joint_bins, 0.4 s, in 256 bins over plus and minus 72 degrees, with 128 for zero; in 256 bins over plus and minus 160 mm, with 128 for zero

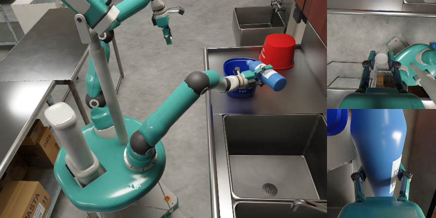R joints 2 38 98 -153 59 -131, 727 -340 1099, 89 -45 1, 3 7 100, 68. L joints -36 24 55 -16 101 166, 456 57 1262, 16 -12 -98, -71 -71 -3, 32. Torso joints 523. Camera -282 -862 1902, 42 60 -68, 76 -65 -10

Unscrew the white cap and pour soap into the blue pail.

128 128 128 128 128 126 156 128 128 128 128 128 128 0 128
